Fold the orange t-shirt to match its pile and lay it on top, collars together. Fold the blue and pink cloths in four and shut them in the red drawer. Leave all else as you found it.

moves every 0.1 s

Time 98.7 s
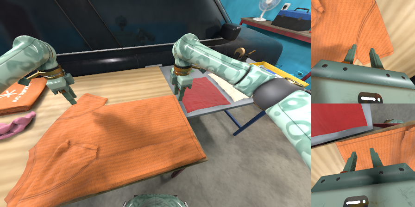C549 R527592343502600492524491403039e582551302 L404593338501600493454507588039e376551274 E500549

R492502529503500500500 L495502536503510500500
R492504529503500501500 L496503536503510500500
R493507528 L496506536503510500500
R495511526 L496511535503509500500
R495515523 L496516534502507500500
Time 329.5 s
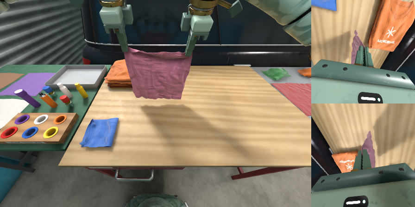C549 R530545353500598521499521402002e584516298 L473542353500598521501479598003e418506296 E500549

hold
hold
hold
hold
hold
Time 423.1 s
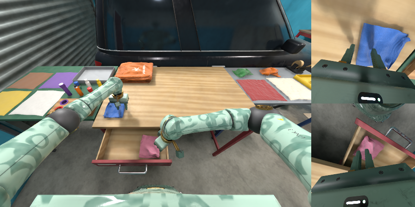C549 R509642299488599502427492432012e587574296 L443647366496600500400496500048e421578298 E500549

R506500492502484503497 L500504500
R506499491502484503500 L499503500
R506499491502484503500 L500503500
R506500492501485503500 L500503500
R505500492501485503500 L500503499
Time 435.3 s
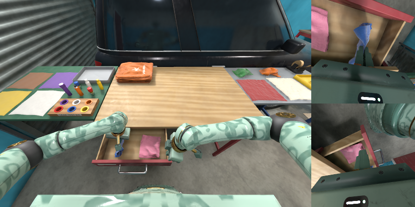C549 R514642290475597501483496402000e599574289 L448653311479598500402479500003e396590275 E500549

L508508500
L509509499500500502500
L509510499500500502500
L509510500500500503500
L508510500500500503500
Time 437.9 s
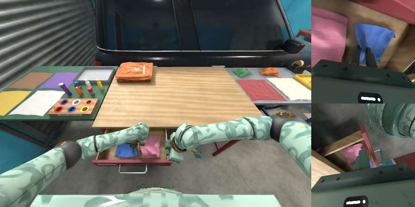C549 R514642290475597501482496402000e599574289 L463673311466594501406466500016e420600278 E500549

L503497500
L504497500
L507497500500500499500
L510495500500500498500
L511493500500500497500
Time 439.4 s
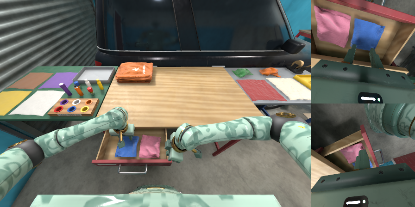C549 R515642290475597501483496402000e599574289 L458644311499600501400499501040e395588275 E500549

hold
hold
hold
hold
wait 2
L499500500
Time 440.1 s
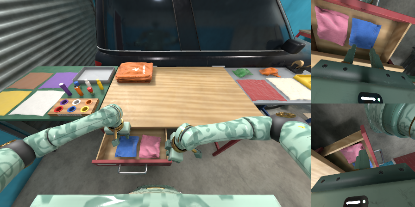C549 R514642290475597501483496402000e599574289 L456641311500600500400500500040e393587275 E500549

hold
L500500500
hold
hold
R494502489501495502500 L492494500500502500508
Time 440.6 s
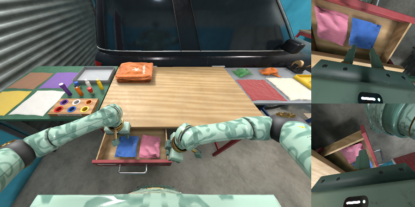C549 R514642290475597501483496402000e599574289 L455641311500600500400500500040e393587275 E500549

R488504479502491504500 L485488500500505500515
R485505474503489505500 L482484499500506500500
R486506475503489504500 L482484499500506500507
R488511480503493503500 L481485500500507500500
R489515486503497501500 L480485500500508500508
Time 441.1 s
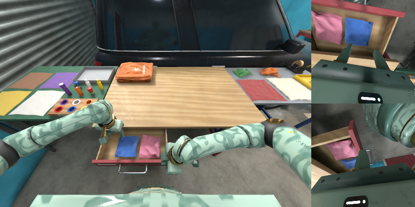C549 R508646279469595501499500400000e596581287 L447634311500600500401500511062e385581272 E500549

R490517488503499500500 L479485499500508500500
R491518489503500500500 L479485499500508500508
R493523493503500500500 L481486499500508500500
R496528497503500500500 L482487500500508500507
R497530499503500500500 L482488500499507500500
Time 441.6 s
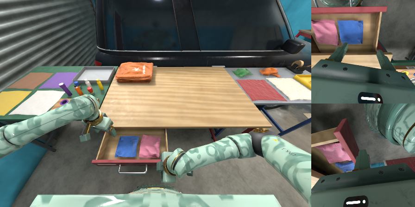C549 R503658275469595505500506400000e591590283 L436627311500600501403500526085e378573268 E500549

R497529501504500500500 L483488500499507500505
R498525505505500500500e495510493 L483489499500506501500
R500519509506500501500e497507496 L483491499500505501500
R501511507e499503498 L489495500
R501504503502500500500
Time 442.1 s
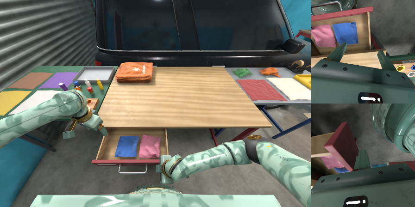C549 R503669278469594513500513401000e588594279 L428622311500600500406500535090e373568264 E500549

hold
hold
R500499507503501500500
R500500514506501500500
R500501517507500500500
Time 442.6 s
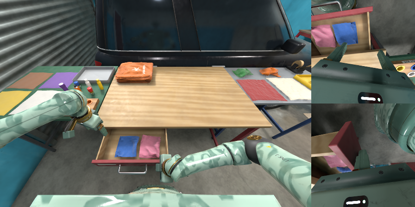C549 R503669281469594517499518402000e588594279 L428622311500600500406500535090e373568264 E500549

R500500517507500499500
R500500522508501498500
R500500525509501498500
R500500525509500499500
R500499524509500499500
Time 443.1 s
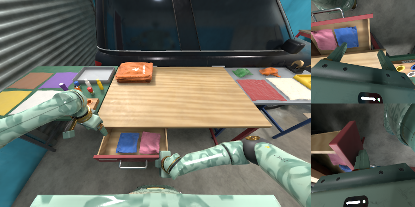C549 R503670288471592527499528404000e587595279 L428622312500600500406500535090e373568264 E500549

R500499524509501498500
R500499524509501498500
R500499524509501499500
R500499524509501499500e495498504
R500499524509501498500
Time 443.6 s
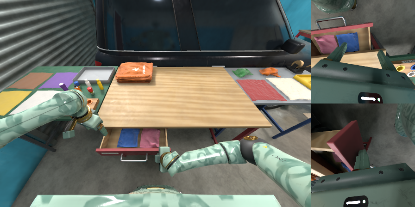C549 R503670297473588539499540408000e585595280 L428622312500600500406500535090e373568264 E500549

R500498525509500498500
R500498525509500499500
R500498525509501499500
R500498525508501498500
R500498525508501498500
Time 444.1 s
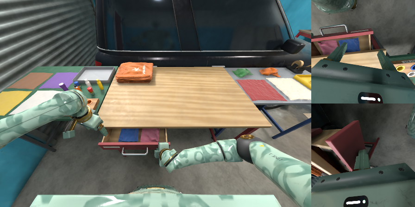C549 R503670306476584549500550413000e583596281 L428622312500600500406500535090e373568264 E500549

R500497526509501499500
R500497525509501499500
R500497525508501499500
R500497525508501498500e493498506
R500497525509501498500e492498506
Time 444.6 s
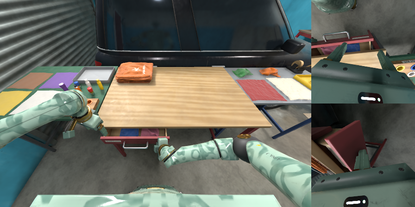C549 R503671315479579557499559419000e580596282 L428622312500600500406500535090e373568264 E500549

R500496526509501498500
R500496526508501499500
R500496525508501499500
R500496518
hold
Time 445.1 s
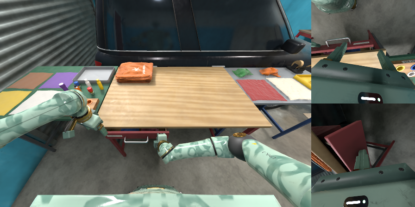C549 R503671324481574565499566425000e577596283 L428622311500600500406500535090e373568264 E500549

hold
R500495511504500499500
R500495514505500499500
R500495517
R500495517
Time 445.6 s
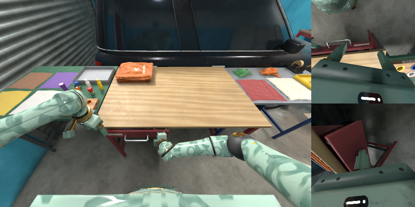C549 R503671327481573566500567426000e577596283 L428622311500600500406500535090e373568264 E500549

R500495517
R500495516503501500500
R500495517
R500495516
R500495513
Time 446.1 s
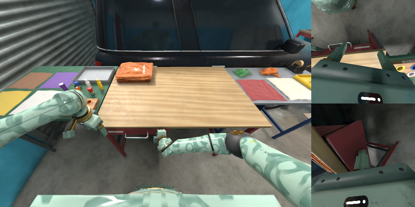C549 R503671331482572567499568426000e575595285 L428622311500600500406500535090e373568264 E500549

hold
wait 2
R500495510
R500495512
hold
hold
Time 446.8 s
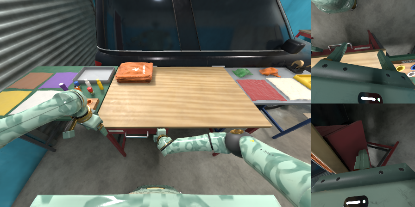C549 R503671332482572567499568426000e575594285 L428622311500600500406500535090e373568264 E500549

hold
R500495510
R500495511
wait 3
R501494502e502498501
R502493493503500500513e506500498
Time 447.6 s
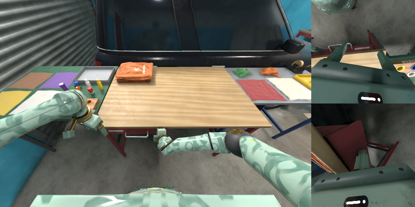C549 R503670332482572567499568427000e575594285 L428622311500600500406500535090e373568264 E500549

R504492484501499500500e512500496
R507490481498499501514e516498497
R508489479496499501500
R510487480495499501515
R511485482492499501500
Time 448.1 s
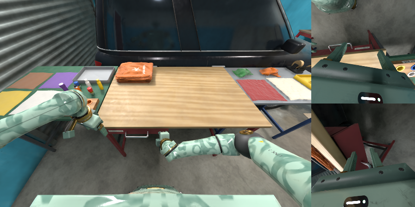C549 R507665323480575563500565424040e583593283 L428622311500600500406500535090e373568264 E500549

R512483484490500501515
R513481486489500500500
R513479486488500500515
R514478487487500500500e518478508
R515478488488500499506e517476508
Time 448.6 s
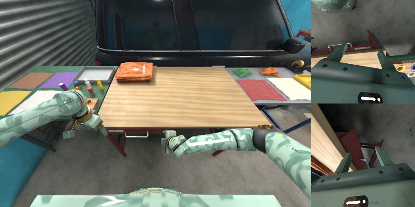C549 R513655315479586547499548412070e594584285 L428622311500600500406500535090e373568264 E500549

R515476490488500498500
R516475491487501498507
R517473493487501497500
R518472494488501497507
R518472494488501497500
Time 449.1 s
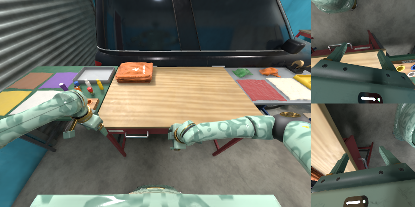C549 R522642310483594528500528404090e602572289 L428622311500600500406500535090e373568264 E500549

R516474495488501497500
R510483497492501498500
R504493499
hold
hold
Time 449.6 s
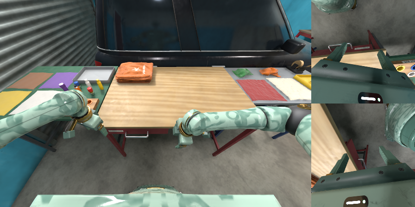C549 R527635309485597517499517402090e605565290 L428622311500600500406500535090e373568264 E500549

hold
hold
hold
hold
hold
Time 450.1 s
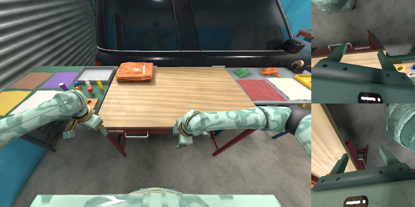C549 R527635309485597517499517402090e605565290 L428622311500600500406500535090e373568264 E500549

hold
hold
hold
hold
hold
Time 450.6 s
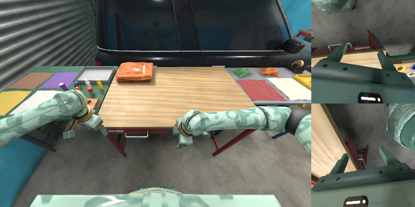C549 R527635309485597517499517402090e605565290 L428622311500600500406500535090e373568264 E500549

done
